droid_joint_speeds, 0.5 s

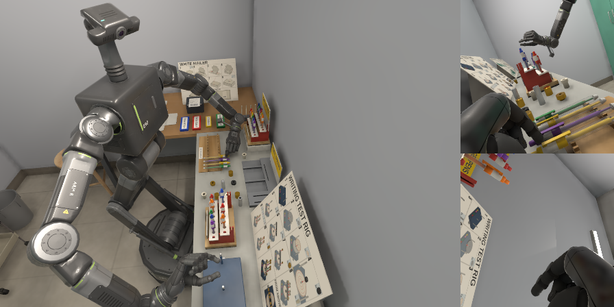R joints 39 72 -84 68 -136 -84 139, 458 -430 235, 97 21 16, -26 87 42, 9, tips 15 30 124, 16 64 125, 6 44 74, -10 41 66, -21 39 60. L joints 16 58 -53 76 146 -66 -104, 294 251 27, -16 -58 -80, -28 81 -52, 8, tips 15 -30 124, 15 -64 126, 6 -43 74, -10 -40 66, -21 -39 59. Torso joints 384. Base. Camera 599 -689 928, -21 71 -67, 97 25 -4

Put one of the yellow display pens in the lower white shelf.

[0.00, 0.00, 0.00, 0.00, 0.00, 0.00, 0.00, 0.90, 0.000, 0.000, 0.000, 0.000, 0.000, 0.000, 0.000, 0.000, 0.000, 0.000, 0.000, 0.000, 0.000, 0.000, 0.000, 0.00, -0.01, 0.00, -0.01, 0.00, 0.00, 0.00, 0.91, 0.000, 0.000, 0.000, 0.000, 0.000, 0.000, 0.000, 0.000, 0.000, 0.000, 0.000, 0.000, 0.000, 0.000, 0.000, 0.000, 0.000, 0.000, 0.000]
